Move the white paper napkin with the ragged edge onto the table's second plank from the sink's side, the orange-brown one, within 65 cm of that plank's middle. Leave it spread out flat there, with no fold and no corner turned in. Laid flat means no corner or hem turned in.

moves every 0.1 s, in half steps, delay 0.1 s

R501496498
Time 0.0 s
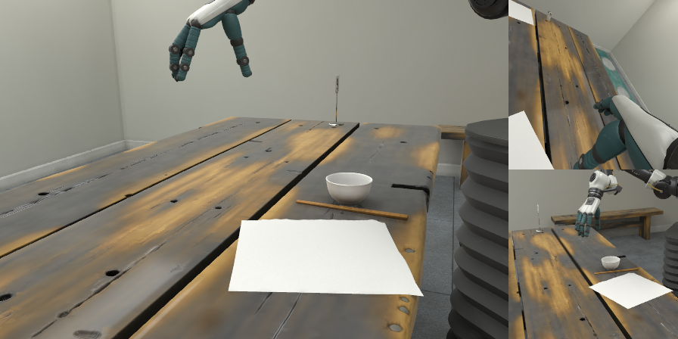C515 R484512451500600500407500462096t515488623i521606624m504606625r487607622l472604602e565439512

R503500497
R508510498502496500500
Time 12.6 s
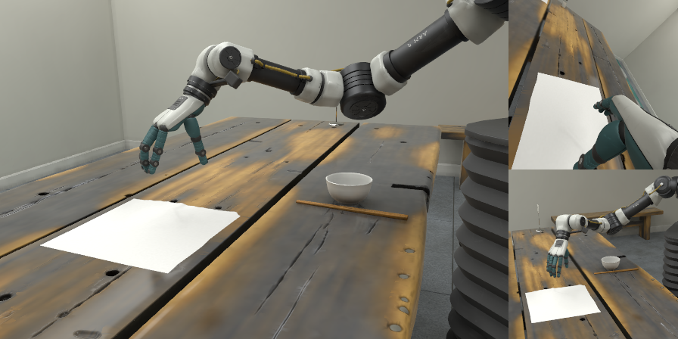C515 R461559479499600499417498444096t515488623i521606624m504607625r487607622l472604602e559526501

hold
hold
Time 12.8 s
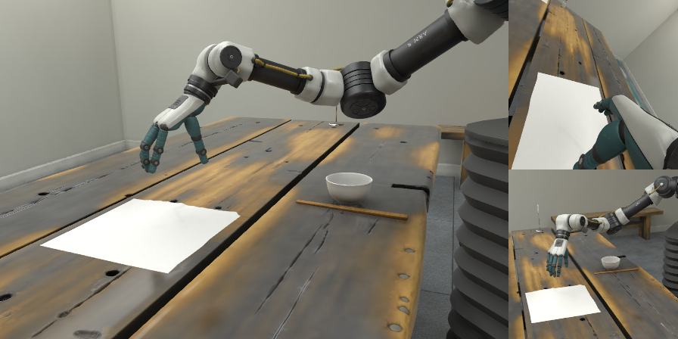C515 R461559479499600499417498444096t515488623i521606624m504607625r487607622l472604602e559526501

hold
hold
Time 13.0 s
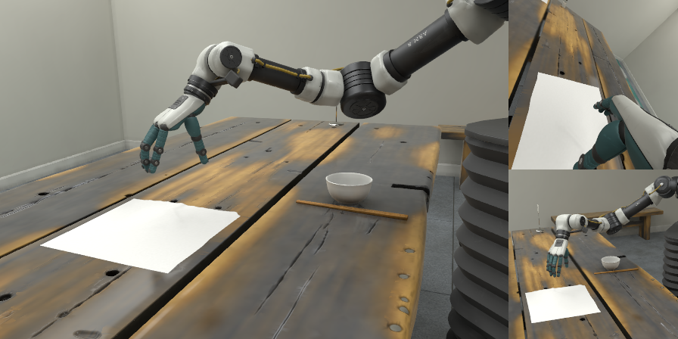C515 R461559479499600499417498444096t515488623i521606624m504607625r487607622l472604602e559526501

hold
hold
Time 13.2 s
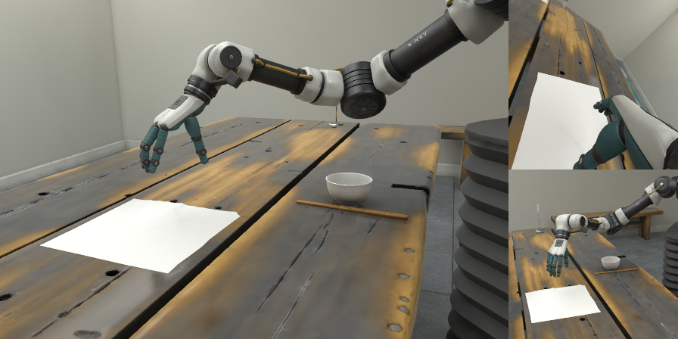C515 R461559479499600499417498444096t515488623i521606624m504607625r487607622l472604602e559526501

hold
hold
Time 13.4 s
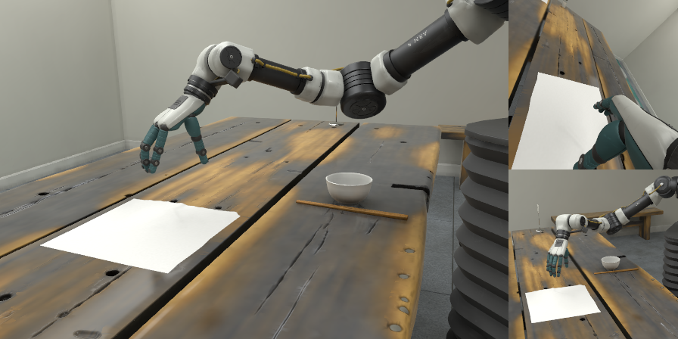C515 R461559479499600499417498444096t515488623i521606624m504607625r487607622l472604602e559526501

done
